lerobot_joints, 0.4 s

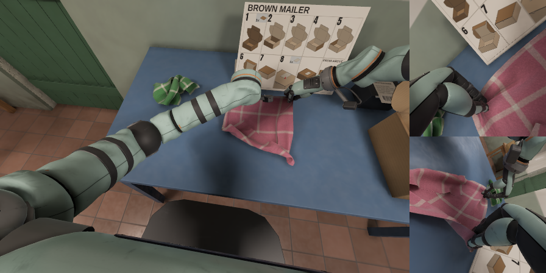R joints 108 60 -132 89 -7 32 54, 552 -216 114, 30 0 -95, -1 100 0, 0, tips 11 35 106, 17 43 106, 2 42 107. L joints 57 5 -45 80 43 -118 110, 547 -25 75, 3 1 -100, -97 -26 -3, 0, tips 11 -33 105, 14 -43 105, 4 -41 105. Torso joints 253. Base. Head 9 54. Camera 123 9 562, 48 9 -87, 15 -99 -2
{"right_j1.pos": 107.9, "right_j2.pos": 60.5, "right_j3.pos": -131.6, "right_j4.pos": 88.6, "right_j5.pos": -7.3, "right_j6.pos": 31.6, "right_j7.pos": 53.6, "right_grip.pos": 0, "right_thumb_x.pos": 10.7, "right_thumb_y.pos": 34.9, "right_thumb_z.pos": 105.6, "right_index_x.pos": 17.3, "right_index_y.pos": 43.3, "right_index_z.pos": 105.8, "right_middle_x.pos": 2.2, "right_middle_y.pos": 42.1, "right_middle_z.pos": 107.3, "left_j1.pos": 56.9, "left_j2.pos": 5.4, "left_j3.pos": -44.6, "left_j4.pos": 80.3, "left_j5.pos": 42.9, "left_j6.pos": -117.5, "left_j7.pos": 109.5, "left_grip.pos": 0, "left_thumb_x.pos": 10.9, "left_thumb_y.pos": -32.7, "left_thumb_z.pos": 105.0, "left_index_x.pos": 14.5, "left_index_y.pos": -42.7, "left_index_z.pos": 105.3, "left_middle_x.pos": 3.6, "left_middle_y.pos": -40.8, "left_middle_z.pos": 105.4, "t1.pos": 253.3, "forward.pos": 0.0, "left.pos": 0.0, "turn_left.pos": 0.0, "pan.pos": 8.6, "tilt.pos": 54.3}

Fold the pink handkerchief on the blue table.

{"right_j1.pos": 113.8, "right_j2.pos": 65.1, "right_j3.pos": -133.2, "right_j4.pos": 94.4, "right_j5.pos": -12.5, "right_j6.pos": 32.2, "right_j7.pos": 59.2, "right_grip.pos": 0, "right_thumb_x.pos": 13.9, "right_thumb_y.pos": 51.8, "right_thumb_z.pos": 100.3, "right_index_x.pos": 16.5, "right_index_y.pos": 32.9, "right_index_z.pos": 102.1, "right_middle_x.pos": 3.6, "right_middle_y.pos": 35.1, "right_middle_z.pos": 103.8, "left_j1.pos": 56.7, "left_j2.pos": 8.4, "left_j3.pos": -43.3, "left_j4.pos": 90.1, "left_j5.pos": 47.9, "left_j6.pos": -123.9, "left_j7.pos": 108.5, "left_grip.pos": 0, "left_thumb_x.pos": 14.3, "left_thumb_y.pos": -49.8, "left_thumb_z.pos": 98.6, "left_index_x.pos": 16.1, "left_index_y.pos": -31.7, "left_index_z.pos": 100.8, "left_middle_x.pos": 4.0, "left_middle_y.pos": -36.7, "left_middle_z.pos": 103.1, "t1.pos": 254.0, "forward.pos": 0.0, "left.pos": 0.0, "turn_left.pos": 0.0, "pan.pos": 8.5, "tilt.pos": 54.3}
